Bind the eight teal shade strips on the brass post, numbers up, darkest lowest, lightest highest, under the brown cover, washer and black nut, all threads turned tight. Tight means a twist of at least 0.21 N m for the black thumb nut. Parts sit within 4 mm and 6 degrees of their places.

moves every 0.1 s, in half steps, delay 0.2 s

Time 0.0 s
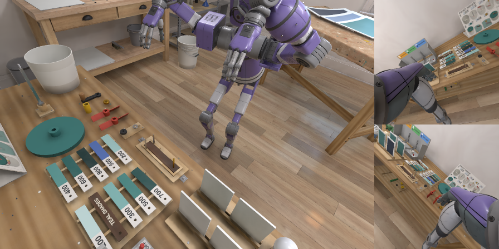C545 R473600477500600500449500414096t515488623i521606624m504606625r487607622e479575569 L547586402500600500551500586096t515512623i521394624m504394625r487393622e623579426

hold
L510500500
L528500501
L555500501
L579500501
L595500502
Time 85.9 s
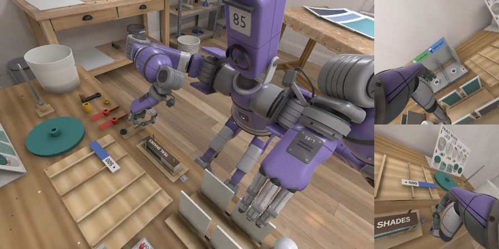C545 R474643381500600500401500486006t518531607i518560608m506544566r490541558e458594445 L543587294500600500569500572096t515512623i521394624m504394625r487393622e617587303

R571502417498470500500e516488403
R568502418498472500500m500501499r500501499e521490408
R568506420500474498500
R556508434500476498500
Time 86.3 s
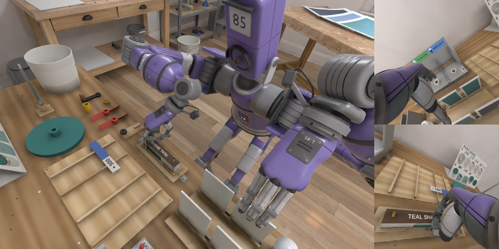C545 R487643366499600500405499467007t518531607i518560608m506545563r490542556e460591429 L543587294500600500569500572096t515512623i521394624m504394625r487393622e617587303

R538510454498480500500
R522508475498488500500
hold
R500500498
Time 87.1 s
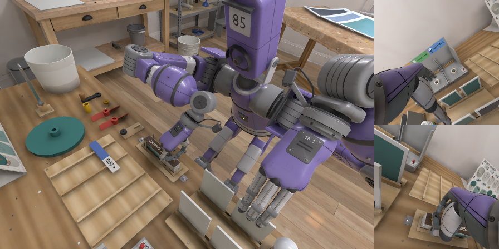C545 R501645350500600500414500449007t518531607i518560608m506545563r490543556e465591412 L543587294500600500569500572096t515512623i521394624m504394625r487393622e617587303

R498506500
R498510500
R500512500
R500512500
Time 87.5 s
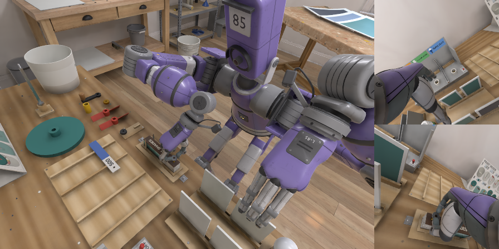C545 R500646350500600500414500449007t518531607i518560608m506545563r490543556e465591412 L543587294500600500569500572096t515512623i521394624m504394625r487393622e617587303

R500510500
R500510500
R500510500
R500510500
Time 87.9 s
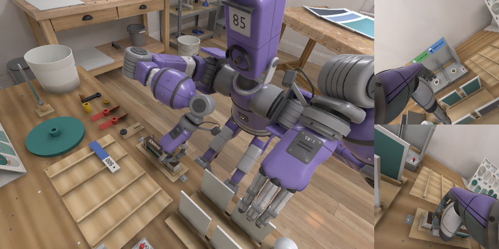C545 R500648350500600500414500450007t518531607i518560608m506545563r490543556e465593412 L543587294500600500569500572096t515512623i521394624m504394625r487393622e617587303

R500510500
R500508500
hold
hold
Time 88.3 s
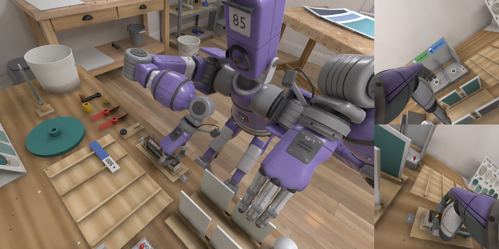C545 R500650350500600500414500449007t518531607i518560608m506545563r490543556e465594412 L543587294500600500569500572096t515512623i521394624m504394625r487393622e617587303

hold
Rt499502499i500497499
R500498500t500501500i500499500
R500494500t500499500i500501500
R500490500t500498500i500502500
R500476500t500497500i500503500
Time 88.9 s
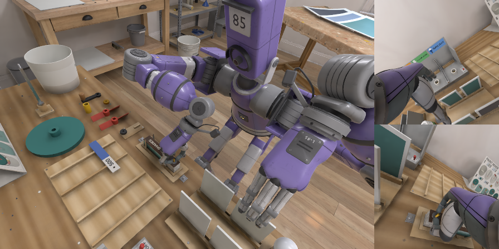C545 R500651350500600500414500449007t518531607i518561608m506545563r490543556e465594412 L543587294500600500569500572096t515512623i521394624m504394625r487393622e617587303

R500460500t500496500i500505500m500499502r500499502
R500454500t499493500i499508499m500499505r500499505
R500460500t499495499m500500506r500499505
R500476500m500500506r500499506
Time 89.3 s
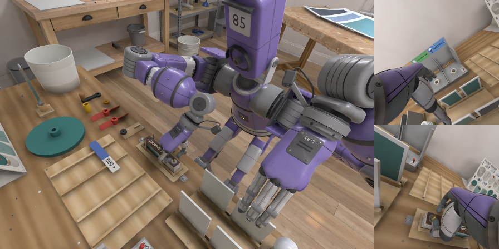C545 R500644350500600499414500449013t518527607i518565608m506545564r490542557e465590413 L543587294500600500569500572096t515512623i521394624m504394625r487393622e617587303

Rm500500506r500499505
Rm500499505r500499505
hold
hold
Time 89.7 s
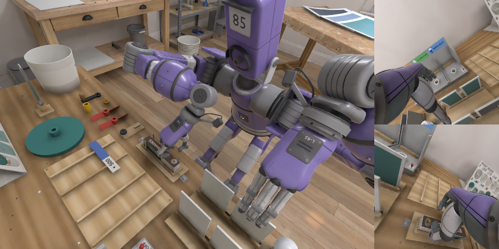C545 R500640350500600500414500449019t517523606i517570607m506544571r490541563e466589413 L543587294500600500569500572096t515512623i521394624m504394625r487393622e617587303

Rt500498504i500504506m500500505
Rt501489513i500515515m499504522
Rt502477518i502527517m498526544
Rt498469512i503527510m499552545
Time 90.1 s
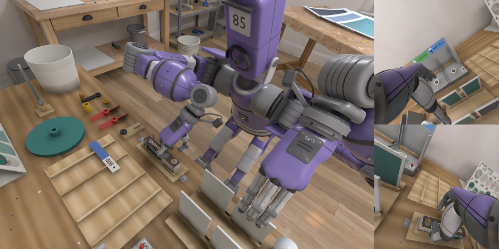C545 R500640350500600500414500449021t517522608i517573611m506543576r490540566e466589413 L543587294500600500569500572096t515512623i521394624m504394625r487393622e617587303

Rt499476505i505517503m500553529
Rt497488500i505506500m502539509
Rt499495499i504504499m502519500
hold
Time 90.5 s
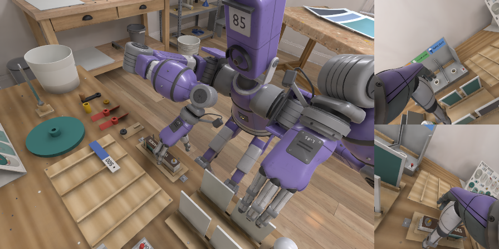C545 R500640350500600500414500449093t516490624i520603625m505594626r490540566e466589413 L543587294500600500569500572096t515512623i521394624m504394625r487393622e617587303

hold
R486500510500498500500t500506501i501498500m500497500
R472500522500496500500t500511501i500493500m500491500e485502538
R451500536500490500500t500512501i500491500m500488500e474506573
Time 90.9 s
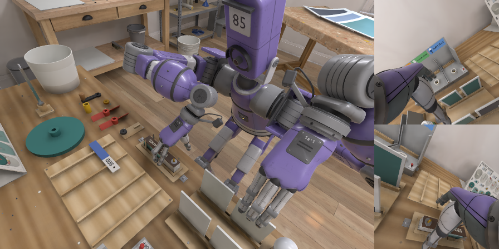C545 R500640350500600500414500449096t515488623i523602625m507606625r490540566e466589413 L543587294500600500569500572096t515512623i521394624m504394625r487393622e617587303

R437498550500484500500t500513500m500488500
R427498559500482500500t499512500i500492499m500488500
R421498562500480500500t499512500i500490500m500488500
R418498563500478500500t500514500i500490500m500488500
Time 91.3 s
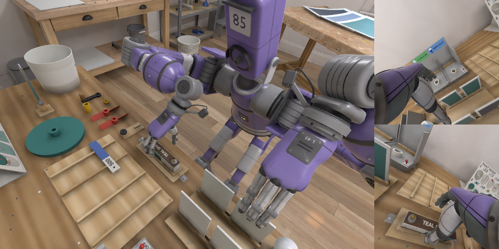C545 R489640359500600500419500442074t516503624i523592626m507593625r490540566e460591428 L543587294500600500570500572096t515512623i521394624m504394625r487393622e617587303

R420500564502478500500t500512500i500489500m500488500
R423504562502478500500t500510500i500489500m500488500
R421506562500478500500t500502500i500490500m500495500e526534612
R419514561500478500500t500502500i500494500m500496500e533530603
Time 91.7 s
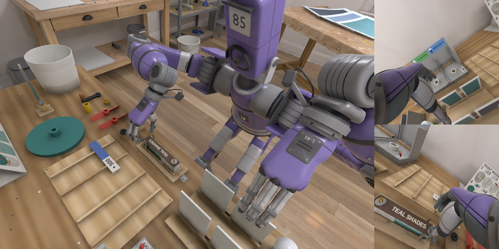C545 R472639373500600500429500430045t515518624i523579626m506578625r490540566e458599456 L543587294500600500570500572096t515512623i521394624m504394625r487393622e617587303

R425524558500480502500i500499500
R430534555500480502500t501506499i500498499m500496499r500500498
R441538547500480500500t500500499i500499500m500499500r500499500
R465536529500484500500t500501500r500500501
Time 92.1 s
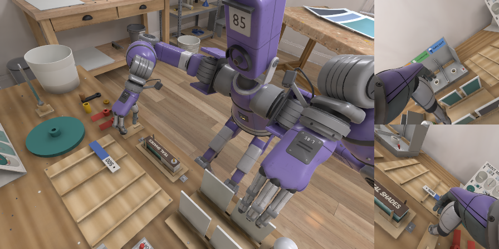C545 R455643386500600500441500419036t515521624i523572626m506572625r490540566e464606478 L543587294500600500569500572096t515512623i521394624m504394625r487393622e617587303

R486532512502488500500r500500501
R495518503t500500501
R498506500
hold
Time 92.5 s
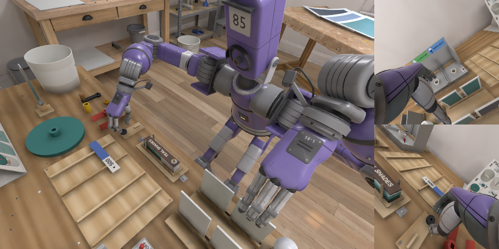C545 R448651391500600500451501413033t515523624i523571626m506571625r490540566e469611486 L543587294500600500569500572096t515512623i521394624m504394625r487393622e617587303

hold
R501508496
R499518494
R499524496
R500522498
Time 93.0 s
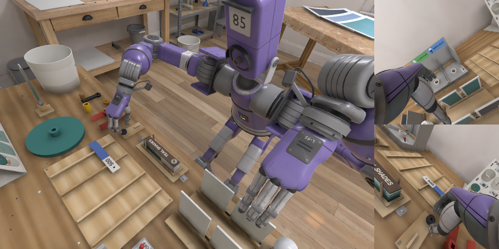C545 R448652391500600500451500413034t515522625i523571626m506571625r490540566e469611486 L543587294500600500569500572096t515512623i521394624m504394625r487393622e617587303

R500516500
R500512500
hold
hold
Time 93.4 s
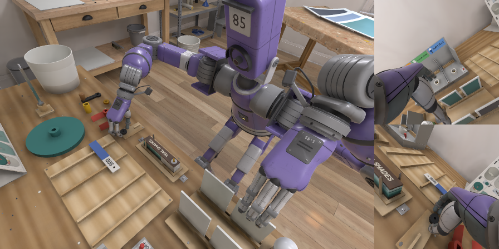C545 R448656390500600501451501413034t515522625i523571626m506571625r490540566e468611486 L543587294500600500569500572096t515512623i521394624m504394625r487393622e617587303

hold
Rt500506500i500494500m500495500
hold
Rt500506500i500494500m500495500
Rt500506500i500494500m500495500
